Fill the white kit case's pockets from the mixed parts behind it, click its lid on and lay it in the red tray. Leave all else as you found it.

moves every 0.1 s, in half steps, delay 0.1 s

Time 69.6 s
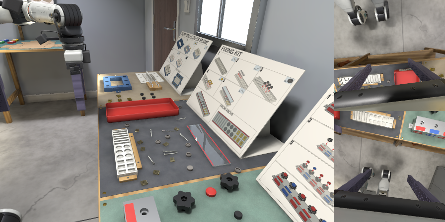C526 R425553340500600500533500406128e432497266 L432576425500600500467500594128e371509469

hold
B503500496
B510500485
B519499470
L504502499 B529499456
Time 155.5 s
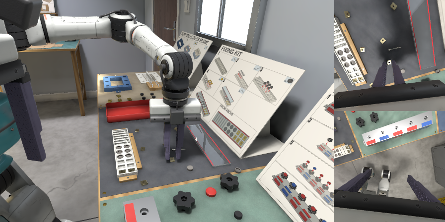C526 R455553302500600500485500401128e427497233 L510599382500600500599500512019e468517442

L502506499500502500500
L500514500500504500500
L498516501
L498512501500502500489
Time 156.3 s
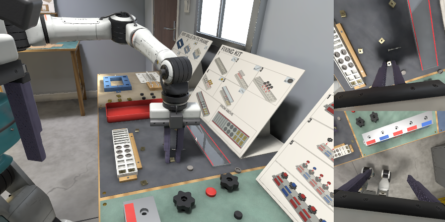C526 R455553302500600500485500401128e427497233 L510602382500600500600500510012e468518442

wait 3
L500500500500500500490
hold
L500498500
L500486500
L497474499500502500500
L483470496500520500500
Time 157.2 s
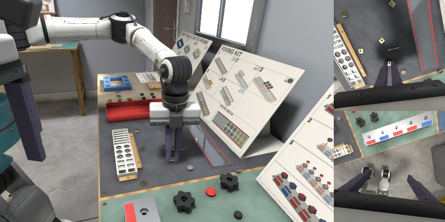C526 R455553302500600500485500401128e427497233 L510600382501600500600499509011e468517443

L468472489501542502500
L453478484501562502500
L442484481500578500500
L435490480500588500500e493490511
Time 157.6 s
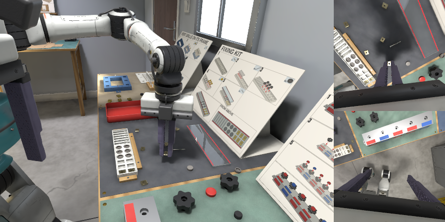C526 R455553302500600500485500401128e427497233 L504595380500600500598500481011e467515444

L431496477501592502500e497488503
L433502476501588502500
L438508478501582502500
L449514483498570501500
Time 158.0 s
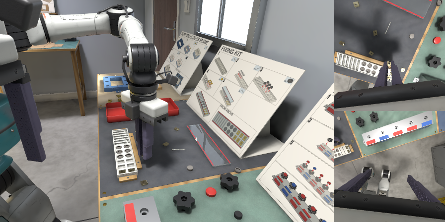C526 R455553302500600500485500401128e427497233 L489594375500600501564500423011e466513445

L461520487498552501500
L478514493500528500500
L493504498500510500500
hold
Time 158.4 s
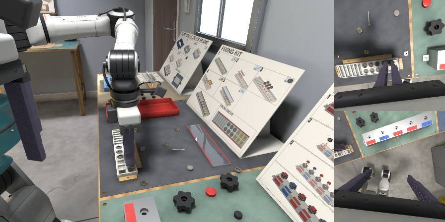C526 R455553302500600500485500401128e427497233 L480597373501600500529500404011e466515445

hold
L500506500
L500512500
L500512500
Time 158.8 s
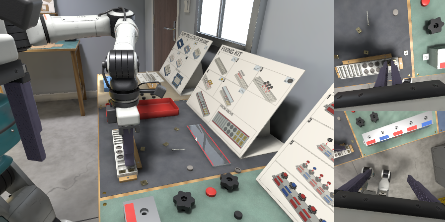C526 R455553302500600500485500401128e427497233 L480598373500600500529500404011e466516445

L500508500500500500510
L500504500500500500508
L500502500
hold
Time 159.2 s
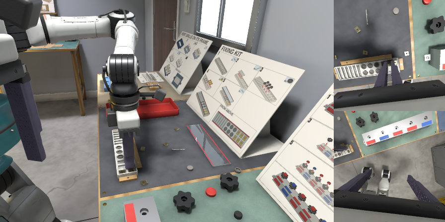C526 R455553302500600500485500401128e427497233 L481600373500600500529500404011e466516445

hold
hold
L500498500
L500486500
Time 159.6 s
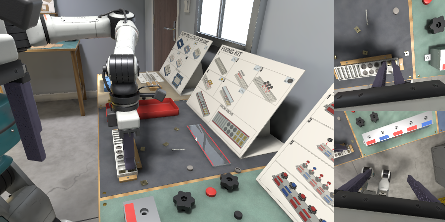C526 R455553302500600500485500401128e427497233 L481600373500600500529500404019e466516445

L502474499
L514470486500496500500
L529474470500490500500
L539486457501488502500
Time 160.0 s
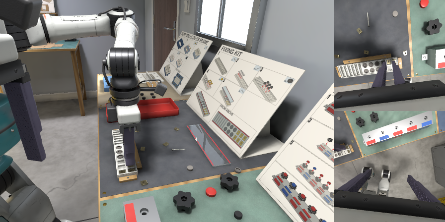C526 R455553302500600500485500401128e427497233 L483594371501600500531500405019e468514442

L544500453500486500500
L541518457500486500500
L534526466500490500500
L520518480499494498500
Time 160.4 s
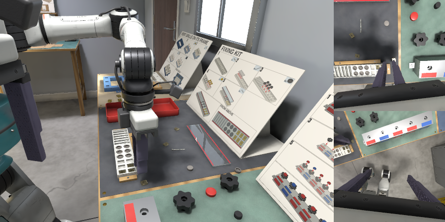C526 R455553302500600500485500401128e427497233 L490595362500600500539500408019e471515433

hold
hold
hold
L500512500500502500500
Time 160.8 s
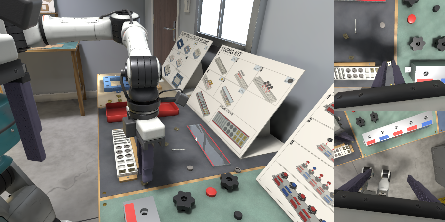C526 R455553302500600500485500401128e427497233 L493597359500600500542500409019e472517430

L500520500e501504497
L500520500500502500500e501504497
L500516500e500504500
L498514501
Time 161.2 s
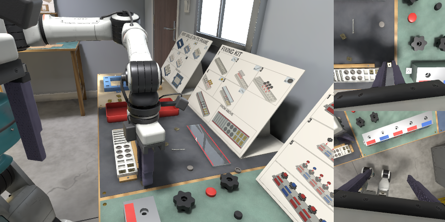C526 R455553302500600500485500401128e427497233 L493601359500600500541500409019e472518430

L500508500
hold
hold
L500500500500500500489
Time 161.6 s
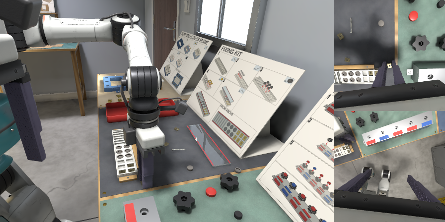C526 R455553302500600500485500401128e427497233 L493602359500600500541500409019e472518430

hold
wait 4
L500500500500500500495
hold
L500496500
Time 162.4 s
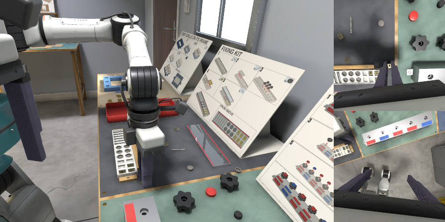C526 R455553302500600500485500401128e427497233 L493602359500600500541500409012e472518430

L500482500
L497468503
L482464513500504500500
L462468525500508500500
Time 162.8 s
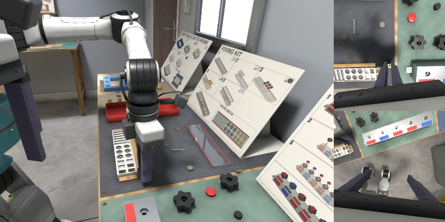C526 R455553302500600500485500401128e427497233 L491597361500600500539500408012e472515432

L448480537501512502500
L440494544501512502500
L445512540501512502500
L454522532501510502500
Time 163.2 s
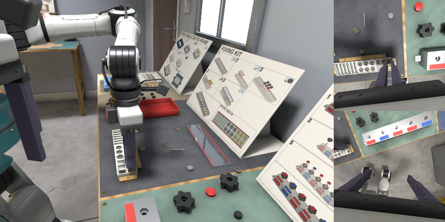C526 R455553302500600500485500401128e427497233 L480595369501600500531500405012e468514442

L472518517
L491506505500502500500
hold
hold
L502506499
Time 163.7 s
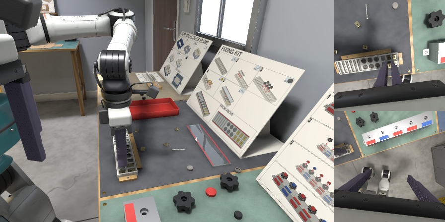C526 R455553302500600500485500401128e427497233 L476597372500600500529500404012e466515445

L502512499
L500512500
L500508500500500500510
L500504500500500500508
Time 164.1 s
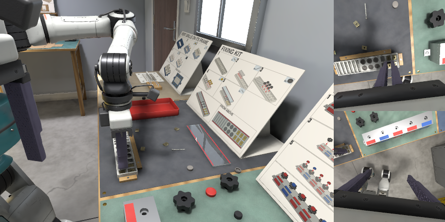C526 R455553302500600500485500401128e427497233 L476599372500600500529500404012e467517445

hold
hold
hold
hold
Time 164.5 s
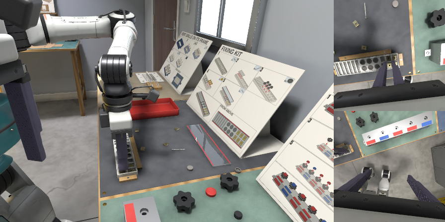C526 R455553302500600500485500401128e427497233 L476600372500600500529500404020e467517445

L500498500
L500486500
L503474503500498500500
L521470522500490500500e489482517
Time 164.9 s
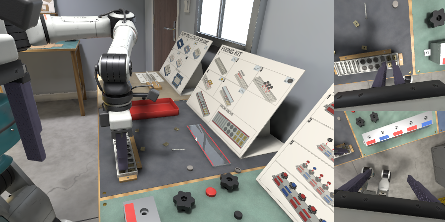C526 R455553302500600500485500401128e427497233 L476598372500600500529500404020e466515445

L540474545500480500500e480480531
L560486567500470500500
L573496579500464500500
L579506585500462500500
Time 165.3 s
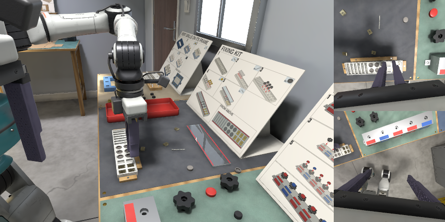C526 R455553302500600500485500401128e427497233 L487593383500600500545500411020e461513454

L577516584500462500500
L564528572502468499500
L549532556502476499500
L527522532502486499500
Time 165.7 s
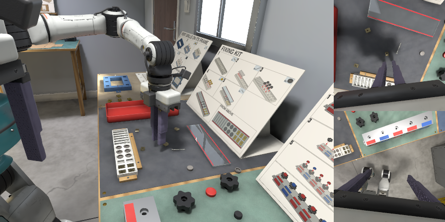C526 R455553302500600500485500401128e427497233 L501597398499600499565500424020e458516458

hold
L502500499
hold
hold
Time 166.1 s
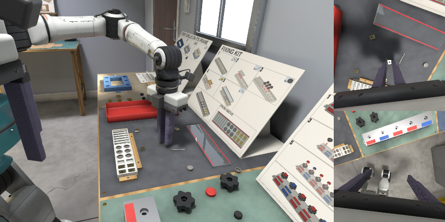C526 R455553302500600500485500401128e427497233 L505599402500600500570500428020e458517458

L499508498
L499514498500498500500
L500514500
L502510499499500498489
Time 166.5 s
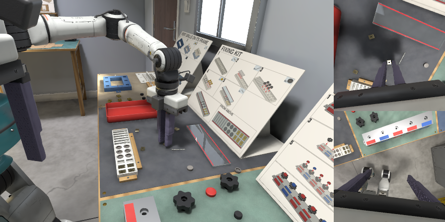C526 R455553302500600500485500401128e427497233 L505601402500600500570500429020e458518458

L500506500
L500502500500500500500
L500500500
L500500500
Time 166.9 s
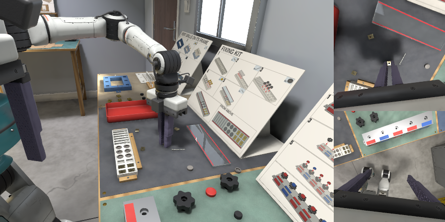C526 R455553302500600500485500401128e427497233 L505602402500600500570500429012e458518458

hold
hold
L500500500500500500490
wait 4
L500498500
L500486500
L497474497500502500500
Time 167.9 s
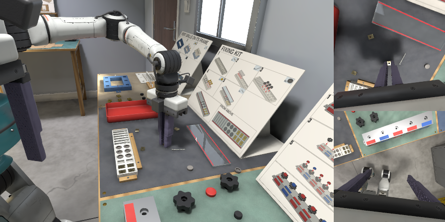C526 R455553302500600500485500401128e427497233 L505601402500600500570500429011e458518458

L481468484500510500500
L463470465500520500500e501480497
L446476448500530500500
L433484436501536502500
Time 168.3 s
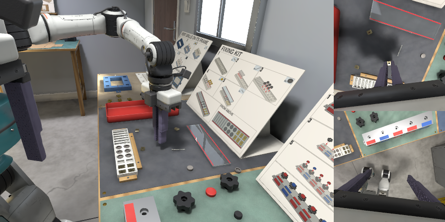C526 R455553302500600500485500401128e427497233 L497595395501600500559499419011e458514458

L429494431501538502500
L431502432500538500500
L440514444498534501500
L453522456499526503500
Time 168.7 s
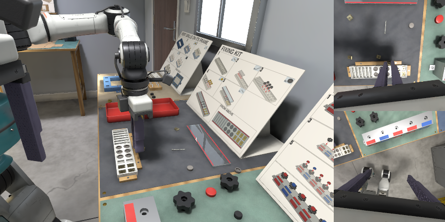C526 R455553302500600500485500401128e427497233 L484595382501600501537500407011e461514453

L474518476499514503500
hold
hold
hold
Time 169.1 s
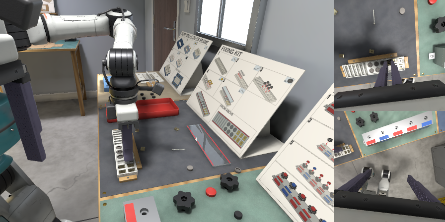C526 R455553302500600500485500401128e427497233 L479597378500600500529500404011e464516450

L502506499
L500510500
L500510500
L500508500500500500510
